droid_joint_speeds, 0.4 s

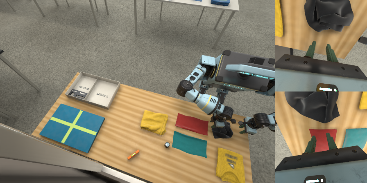R joints 136 29 -96 105 101 -87 -27, 485 -98 89, 0 1 -100, 98 21 0, 35. L joints 130 33 -89 112 97 -93 -9, 462 113 86, 0 1 -100, -100 -4 0, 35. Torso joints 311. Base. Camera 1008 -519 1136, -51 -19 -84, -32 95 -2

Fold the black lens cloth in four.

[-0.04, -0.07, 0.02, -0.14, -0.03, 0.00, -0.75, 0.69, -0.01, -0.09, -0.01, 0.07, -0.01, 0.02, 0.30, 0.65, 0.005, 0.000, 0.000, 0.000]
